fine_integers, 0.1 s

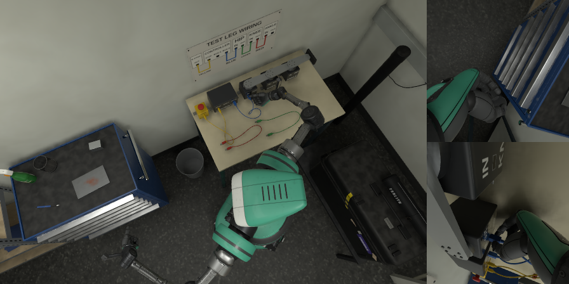R 402 -608 51, 89 44 -5, -2 -7 -100, 1, tips 14 39 122, 15 65 126, 7 45 63, -10 43 56, -22 42 51. L 519 457 194, 64 -63 -45, 6 -54 84, 13, tips 15 -27 124, 15 -67 125, 6 -43 74, -10 -40 66, -22 -39 60. Base. Camera 75 167 1620, 22 -23 -95, -84 -54 -6
40231,-60753,5078,-14657,8573,-8833,138,1403,3854,12241,1480,6478,12649,684,4508,6307,-988,4333,5585,-2167,4181,5101,51893,45724,19354,20652,4586,7056,1269,1510,-2736,12381,1501,-6661,12547,646,-4349,7375,-1001,-4003,6590,-2159,-3888,5979,0,0,0

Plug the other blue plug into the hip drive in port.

38836,-61703,5513,-14655,8520,-8891,527,1505,3358,12290,1480,6737,12546,682,4455,6458,-994,4247,5677,-2108,4122,5129,51875,45754,19351,20645,4587,7058,1265,1461,-2732,12382,1483,-6626,12538,640,-4361,7398,-1004,-4006,6605,-2138,-3889,5981,-9,5,-1
